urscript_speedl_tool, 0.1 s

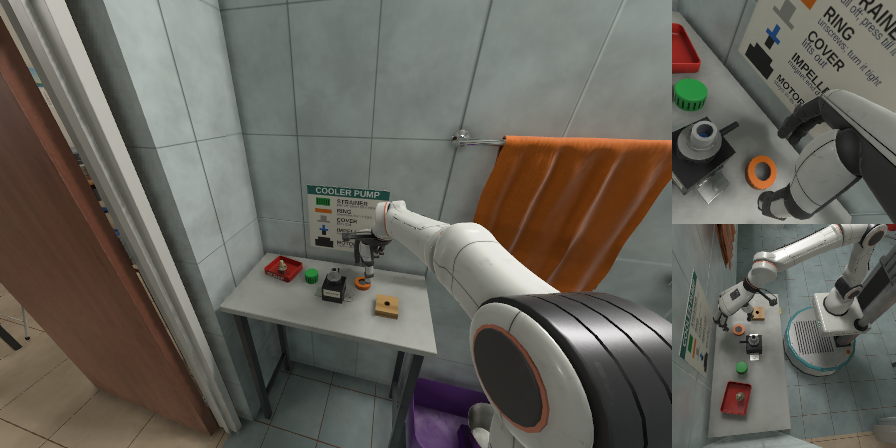R 100 503 629, -1 100 0, -12 0 99, 88, tips 21 12 177, 34 121 178, 9 122 178, -14 57 94, -31 56 85. Camera 586, 0 46 89, 100 0 0

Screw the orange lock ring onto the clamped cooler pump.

speedl(in_tool([-0.001, 0.003, 0.072, 0.00, 0.00, 0.00]), a=5)
rq_move(126)
set_thumb([0.000, -0.010, -0.005])
set_index([0.000, 0.000, 0.000])
set_middle([0.000, 0.000, 0.000])
set_ring([0.000, 0.000, 0.000])
set_little([0.000, 0.000, 0.000])
